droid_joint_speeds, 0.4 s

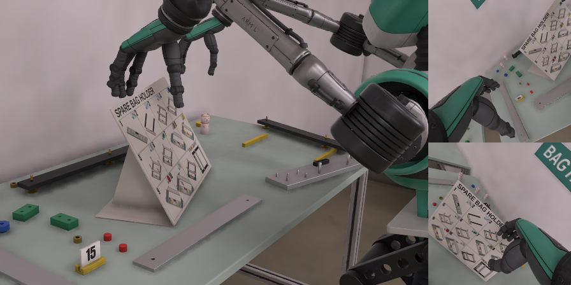R joints 121 8 -86 60 91 -71 23, 615 74 321, 1 1 -100, 84 54 1, 58, tips 15 10 125, 21 83 126, 4 83 125, -13 84 122, -28 86 109. L joints 72 108 -28 98 105 -85 -1, 380 520 362, 1 1 -100, -100 -1 -1, 96, tips 15 10 124, 21 -103 125, 4 -104 125, -12 -104 122, -27 -100 104. Torso joints 196. Base. Camera -228 1228 569, 53 -79 -30, -82 -57 4

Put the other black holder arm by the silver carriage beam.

[0.01, 0.08, 0.01, 0.11, 0.00, 0.00, 0.04, 0.40, 0.000, 0.000, 0.000, 0.000, 0.000, 0.000, 0.000, 0.000, 0.000, 0.000, 0.000, 0.000, 0.000, 0.000, 0.000, 0.03, 0.04, 0.00, 0.05, 0.02, 0.00, 0.03, 0.00, 0.000, 0.000, 0.000, 0.000, 0.000, 0.000, 0.000, 0.000, 0.000, 0.000, 0.000, 0.000, 0.000, 0.000, 0.000, 0.000, 0.136, 0.134, 0.010]
